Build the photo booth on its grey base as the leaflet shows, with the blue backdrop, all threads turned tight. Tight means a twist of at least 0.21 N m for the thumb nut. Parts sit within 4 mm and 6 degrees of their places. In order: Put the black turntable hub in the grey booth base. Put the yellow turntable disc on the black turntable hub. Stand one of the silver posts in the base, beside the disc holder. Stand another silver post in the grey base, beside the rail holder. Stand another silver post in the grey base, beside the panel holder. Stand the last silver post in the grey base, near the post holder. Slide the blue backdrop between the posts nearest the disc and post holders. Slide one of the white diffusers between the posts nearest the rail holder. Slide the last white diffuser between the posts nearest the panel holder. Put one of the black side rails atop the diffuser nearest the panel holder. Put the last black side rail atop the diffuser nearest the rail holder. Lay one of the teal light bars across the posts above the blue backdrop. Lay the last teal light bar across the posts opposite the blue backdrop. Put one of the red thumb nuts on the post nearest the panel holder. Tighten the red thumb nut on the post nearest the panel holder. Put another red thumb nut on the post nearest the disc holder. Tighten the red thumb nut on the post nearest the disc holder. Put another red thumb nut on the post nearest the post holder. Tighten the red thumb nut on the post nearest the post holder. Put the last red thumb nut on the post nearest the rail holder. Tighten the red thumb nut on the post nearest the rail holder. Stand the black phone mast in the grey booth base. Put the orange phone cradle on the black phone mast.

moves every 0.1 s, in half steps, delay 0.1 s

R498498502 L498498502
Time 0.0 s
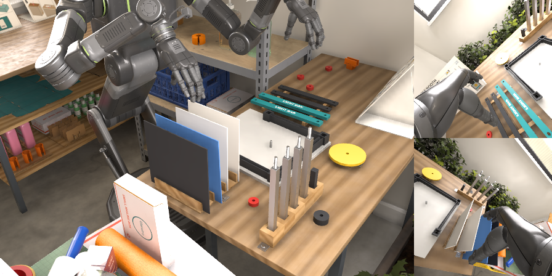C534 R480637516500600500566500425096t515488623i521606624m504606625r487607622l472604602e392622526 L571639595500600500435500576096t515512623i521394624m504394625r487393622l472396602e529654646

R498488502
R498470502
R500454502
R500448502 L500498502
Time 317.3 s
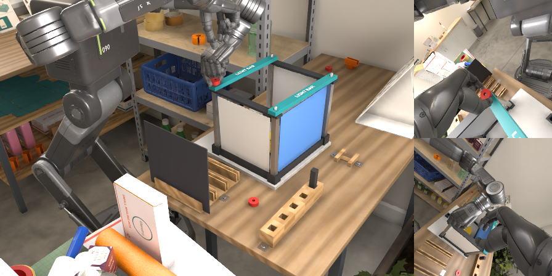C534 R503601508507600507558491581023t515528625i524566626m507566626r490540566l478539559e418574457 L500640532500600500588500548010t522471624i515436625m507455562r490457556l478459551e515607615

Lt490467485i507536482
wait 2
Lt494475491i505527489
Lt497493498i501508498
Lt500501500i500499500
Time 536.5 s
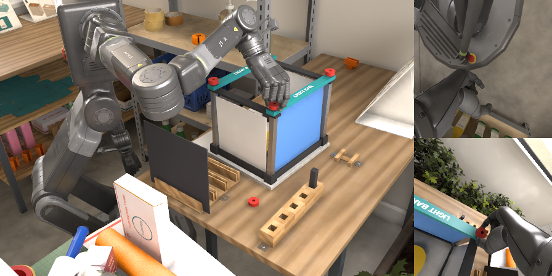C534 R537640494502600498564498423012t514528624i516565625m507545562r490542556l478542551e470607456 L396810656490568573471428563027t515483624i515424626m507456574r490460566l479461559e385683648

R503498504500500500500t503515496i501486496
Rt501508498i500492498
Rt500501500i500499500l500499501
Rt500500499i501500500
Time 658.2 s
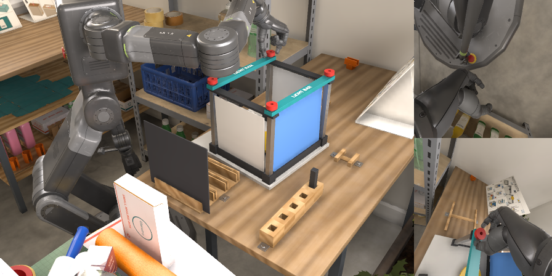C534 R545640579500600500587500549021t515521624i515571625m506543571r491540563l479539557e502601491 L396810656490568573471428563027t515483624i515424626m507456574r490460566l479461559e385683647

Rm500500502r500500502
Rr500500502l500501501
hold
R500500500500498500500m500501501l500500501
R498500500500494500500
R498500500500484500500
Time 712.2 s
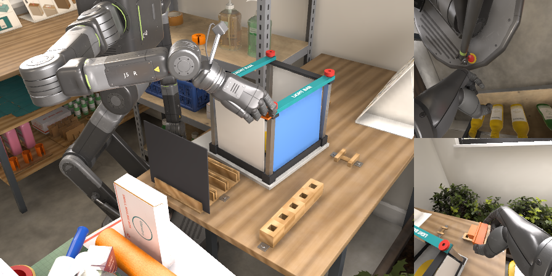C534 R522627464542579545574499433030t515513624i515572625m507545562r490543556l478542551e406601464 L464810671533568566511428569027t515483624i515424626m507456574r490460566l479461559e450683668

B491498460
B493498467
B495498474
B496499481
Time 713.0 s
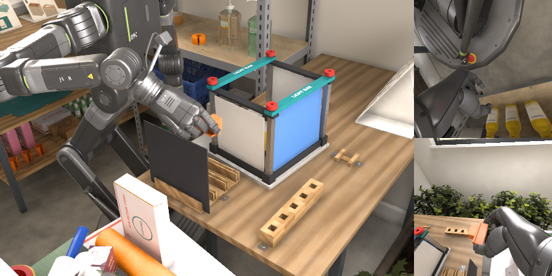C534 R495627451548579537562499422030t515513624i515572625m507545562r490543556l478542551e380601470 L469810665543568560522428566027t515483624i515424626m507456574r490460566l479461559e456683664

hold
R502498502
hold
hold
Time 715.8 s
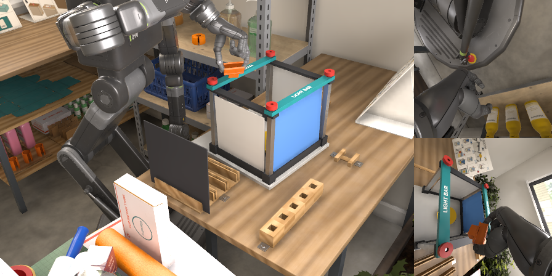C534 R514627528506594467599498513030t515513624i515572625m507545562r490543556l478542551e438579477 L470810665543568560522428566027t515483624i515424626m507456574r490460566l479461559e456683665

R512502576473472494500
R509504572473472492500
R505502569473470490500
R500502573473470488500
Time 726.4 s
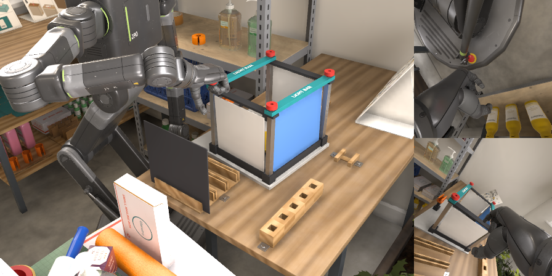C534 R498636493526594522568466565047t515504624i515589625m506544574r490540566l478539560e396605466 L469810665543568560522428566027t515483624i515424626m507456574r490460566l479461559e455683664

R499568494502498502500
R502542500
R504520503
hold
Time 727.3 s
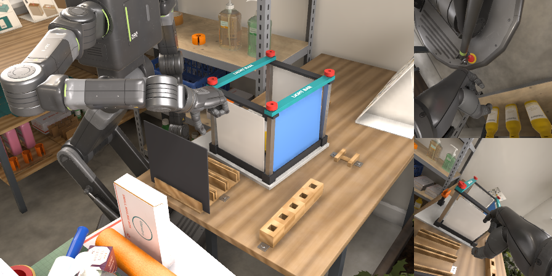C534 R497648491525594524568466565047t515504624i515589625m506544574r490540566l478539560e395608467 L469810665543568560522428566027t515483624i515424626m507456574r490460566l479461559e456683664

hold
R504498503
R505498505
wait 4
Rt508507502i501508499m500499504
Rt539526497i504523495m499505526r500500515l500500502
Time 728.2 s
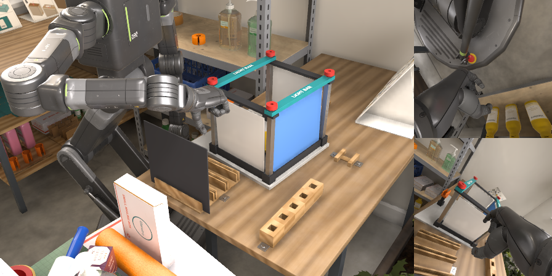C534 R498647491525594524568466565047t515504624i515589625m506544574r490540566l478539560e395608467 L469810665543568560522428566027t515483624i515424626m507456574r490460566l479461559e456683664

Rt555551482i507539484m498546550r497520544l497506527
Rt544570463i508541477m496599529r493569549l489538544
Rt505573453i508526482m498595501r493600515l476571528
Rt486550466i505512490m503557480r496577489l484575497
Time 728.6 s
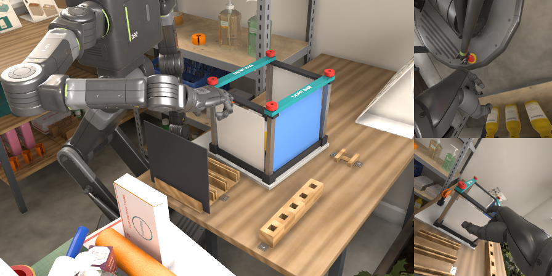C534 R498647491525594524568466565042t573553608i521628611m501592627r487563613l475547590e395608467 L469810665543568560522428566027t515483624i515424626m507456574r490460566l479461559e456683664

Rt485522485i503505495m503516488l495541486
Rt492505499i501500501m502496503r500505495l500514488
Rt494494510i502489510m501453519r501479513l501500500
Rt489486515i503482515m501406499r505425512l507463514
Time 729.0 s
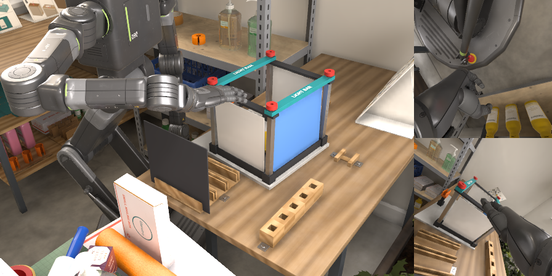C534 R498647491525594524568466565027t560601576i527641600m504646609r483639603l459618591e395608467 L469810665543568560522428566027t515483624i515424626m507456574r490460566l479461559e456683664

Rt481481515i502474517m501407457r507403473l516424498
Rt479486509i501483510m500446442r506430441l517427464
Rt486491505i500489505r503475451l505460454
Rt493498499i500495502l506494469
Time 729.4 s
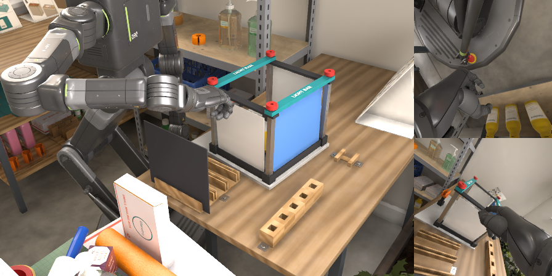C534 R498647491525594524568466565000t539583594i529615619m505541580r490538583l472544587e395608467 L469810665543568560522428566027t515483624i515424626m507456574r490460566l479461559e456683664

Rt499497500m500500493r500500494l504501492
R504500503r500501495l501501496
R507512507
R513524510
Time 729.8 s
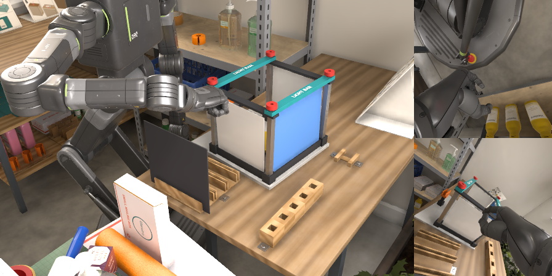C534 R498647491525594524568466565000t533580594i529610621m505540565r490537560l478537557e395608467 L469810665543568560522428566027t515483624i515424626m507456574r490460566l479461559e456683664

R514534514t499499500l500500499
R517536512
R516536514
R516536514
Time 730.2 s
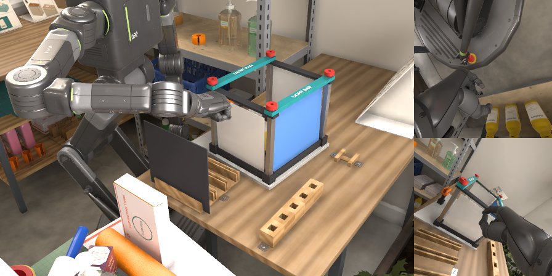C534 R500653493525594524568466565000t533578594i529610621m505540564r491538559l478537555e398610466 L469810665543568560522428566027t515483624i515424626m507456574r490460566l479461559e456683664

R514534514
R515534512
R515532512
R513530512
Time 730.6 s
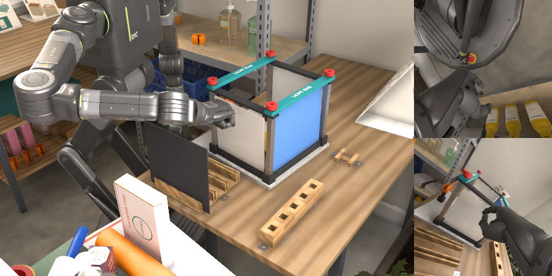C534 R503660496525594524568466565000t533578594i529610621m505540564r491538559l478537554e401613467 L469810665543568560522428566027t515483624i515424626m507456574r490460566l479461559e456683664

R509520509
hold
hold
hold
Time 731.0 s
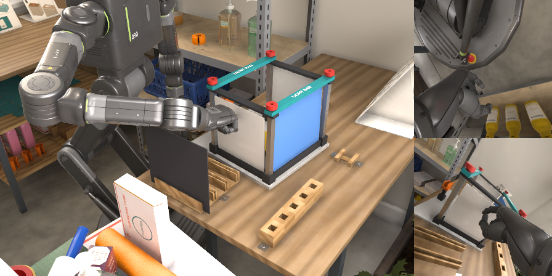C534 R504665497525594524568466565000t533578594i529610621m505540564r491538559l478537554e403614467 L469810665543568560522428566027t515483624i515424626m507456574r490460566l479461559e456683664

hold
R504498503
R505496505498502500500e502490498
R507496507
R509496507
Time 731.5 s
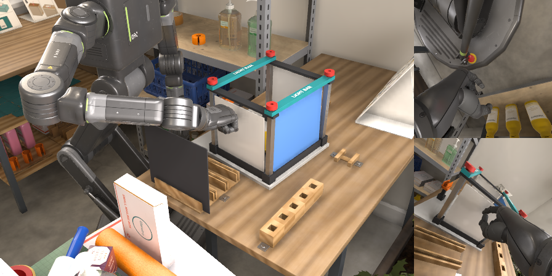C534 R504664498525594523568466565000t533578594i529610621m505540564r491538559l478537554e403614467 L470810664543568560522428566027t515483624i515424626m507456574r490460566l479461559e456683664

R507498507
R507498505
R505498505
R505500505
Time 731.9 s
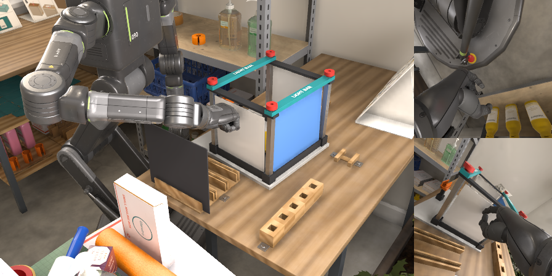C534 R505664498525594523568466565000t533578594i529610621m505540564r491538559l478537554e404613467 L469810665543568560522428566027t515483624i515424626m507456574r490460566l479461559e456683664

hold
R504500503
R504498503
hold
R504498503
hold
R504500503
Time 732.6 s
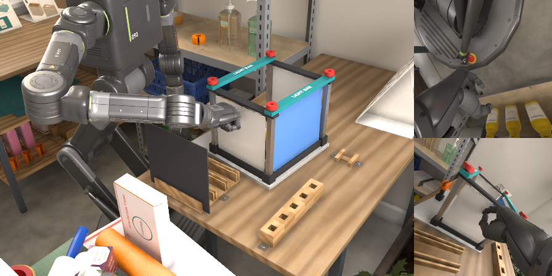C534 R506664499525594523568466565000t533578594i529610621m505540564r491538559l478537554e404613467 L469810665543568560522428566027t515483624i515424626m507456574r490460566l479461559e456683664

R504500503
hold
R504498503
R504498503
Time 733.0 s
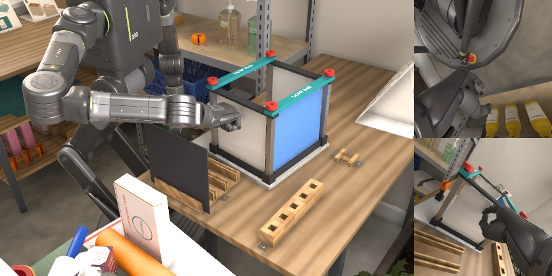C534 R506664499525594523568466565000t533578594i529610621m505540564r491538559l478537554e405614467 L469810665543568560522428566027t515483624i515424626m507456574r490460566l479461559e456683664

hold
R504500503
hold
hold
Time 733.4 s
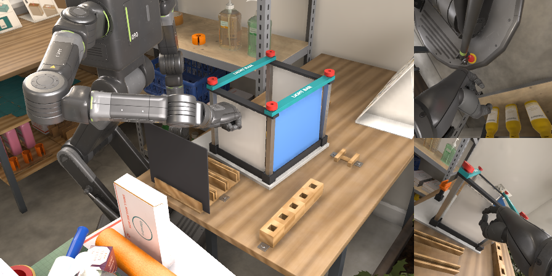C534 R507664500525594523568466565000t533578594i529610621m505540564r491538559l478537554e405614467 L469810665543568560522428566027t515483624i515424626m507456574r490460566l479461559e456683664

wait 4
R491492491
R478482481502498502500
R473464476
R475448476
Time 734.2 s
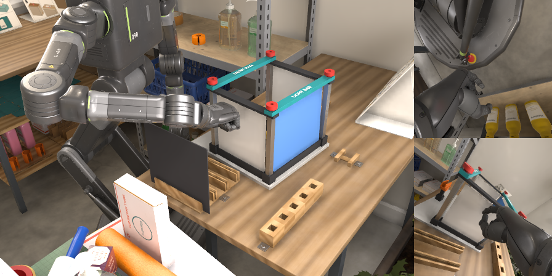C534 R505663498525594523568466565000t533578594i529610621m505540564r491538559l478537554e403613467 L470810665543568560522428566027t515483624i515424626m507456574r490460566l479461559e456683664

R479436479
R479436479
R482444482
R486458484
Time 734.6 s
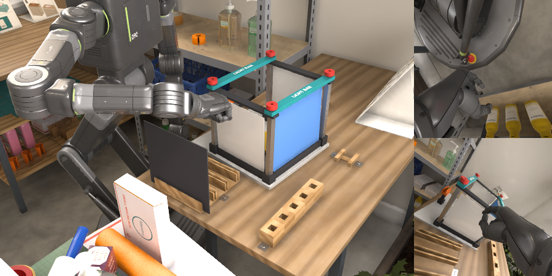C534 R500652493524594524568466565000t533578594i529610621m505540564r491538559l478537554e397609466 L469810665543568560522428566027t515483624i515424626m507456574r490460566l479461559e456683664

R495476493
R500490498
hold
hold
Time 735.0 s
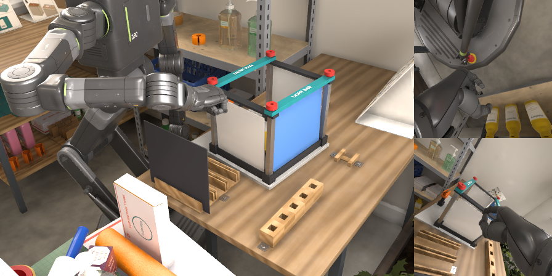C534 R497646491524594524568466565000t533578594i529610621m505540564r491538559l478537554e395608467 L469810665543568560522428566027t515483624i515424626m507456574r490460566l479461559e456683664

hold
R502484502500510500500
R502466502500520500500
R502444502500528500500
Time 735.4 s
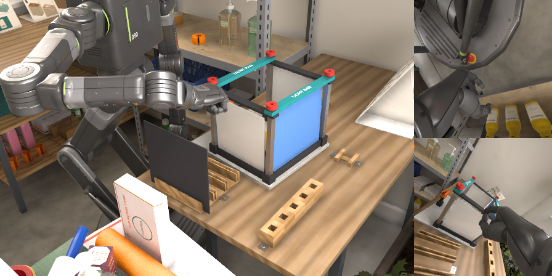C534 R497645491525594523571466562000t533578594i529610621m505540564r491538559l478537554e395608467 L469810665543568560522428566027t515483624i515424626m507456574r490460566l479461559e456683664

R501436504498534500500
R503436506498538502500
R507442511500540502500
R517460520500538502500
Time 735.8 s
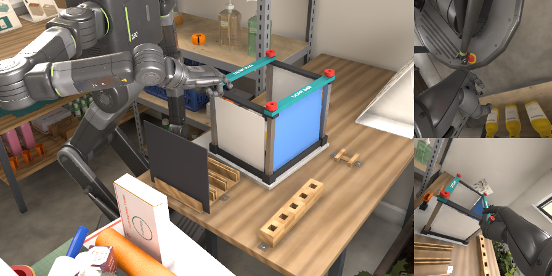C534 R498633491529594515583467544000t533578594i529610621m505540564r491538559l478537554e389604467 L469810665543568560522428566027t515483624i515424626m507456574r490460566l479461559e456683664

R526476530500538502500
R537496541500538502500e527492494
R542510546500540500500e541490493
R545518552500540500500
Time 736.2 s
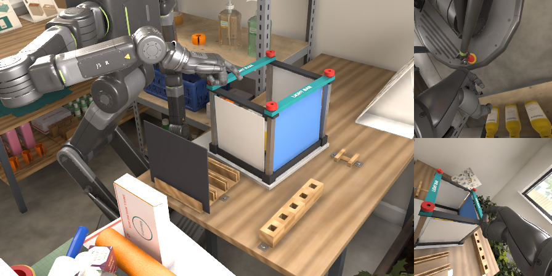C534 R503629497531595507592468521000t533578594i529610621m505540564r491538559l478537554e391602467 L469810665543568560522428566027t515483624i515424626m507456574r490460566l479461559e456683664

R547522553500540502500
R547522553500538502500
R549522553500540500500
R549520553500540500500
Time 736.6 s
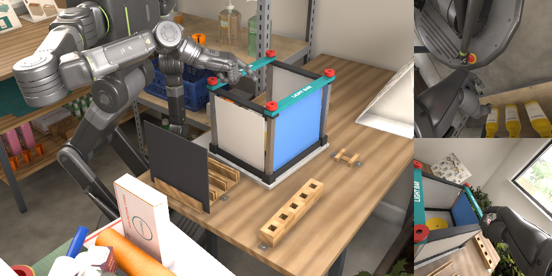C534 R511634507531595499595469496000t533578594i529610621m505540564r491538559l478537554e405602466 L469810665543568560522428566027t515483624i515424626m507456574r490460566l479461559e456683664

R549522553500540500500
R547522553500540500500
R545522552500540500500
R547520553500540502500e623506549
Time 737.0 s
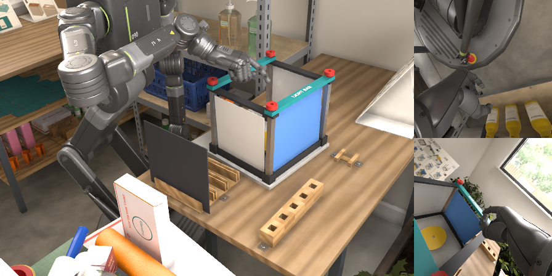C534 R520638517530595491590469471000t533578594i529610621m505540564r491538559l478537554e427605469 L469810665543568560522428566027t515483624i515424626m507456574r490460566l479461559e456683664

R547522553500538502500e617504558
R547522553500538502500
R546522550500538502500
R542520546500536502500
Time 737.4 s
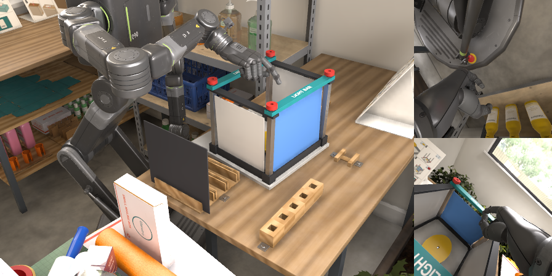C534 R530643527525595484580470448000t533578594i529610621m505540564r491538559l478537554e450607480 L470810665543568560522428566027t515483624i515424626m507456574r490460566l479461559e456683664

R537518541500532500500
R530514534500526500500
R521510523500518500500
R511506511500510500500
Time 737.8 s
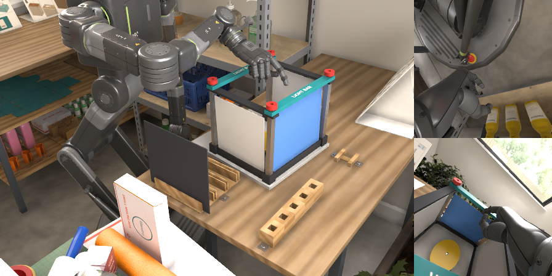C534 R536646535521596480568471432000t533578594i529610621m505540564r491538559l478537554e466610493 L470810665543568560522428566027t515483624i515424626m507456574r490460566l479461559e456683664

hold
hold
hold
hold
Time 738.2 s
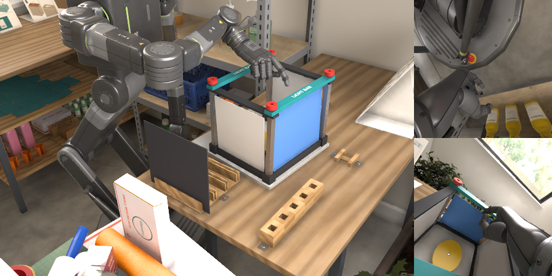C534 R537647535520596479566471430000t533578594i529610621m505540564r491538559l478537554e468611496 L470810665543568560522428566027t515483624i515424626m507456574r490460566l479461559e456683664

hold
R498498498
hold
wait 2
R503512494e498498498
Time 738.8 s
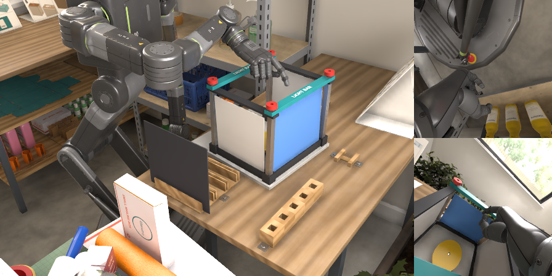C534 R537646535520596479566471431000t533578594i529610621m505540564r491538559l478537554e468611496 L470810665543568560522428566027t515483624i515424626m507456574r490460566l479461559e456683664

R508526489
R510534485
R512536485
R512534485
